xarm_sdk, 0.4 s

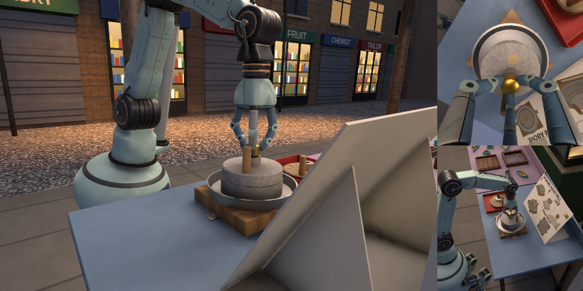R 412 -131 968, 0 0 -100, 97 -24 0, 26, tips 0 -21 146, 18 11 146, -18 10 146. Base. Camera 593 -703 1118, -41 88 -24, 90 43 1
arm.set_servo_cartesian([411.7, -131.1, 968.4, -179.9, -0.1, 76.0])
arm.set_gripper_position(155)
arm.move_thumb(0.0, -21.1, 146.3)
arm.move_index(17.8, 10.6, 146.1)
arm.move_middle(-18.3, 10.5, 146.4)
base.move(0.0, 0.0, 0.0)

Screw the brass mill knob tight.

arm.set_servo_cartesian([411.6, -131.2, 968.6, -179.9, -0.2, 27.7])
arm.set_gripper_position(68)
arm.move_thumb(0.0, -7.4, 140.6)
arm.move_index(-0.4, 0.9, 136.9)
arm.move_middle(-0.9, -0.5, 137.1)
base.move(-0.1, -0.1, 0.0)
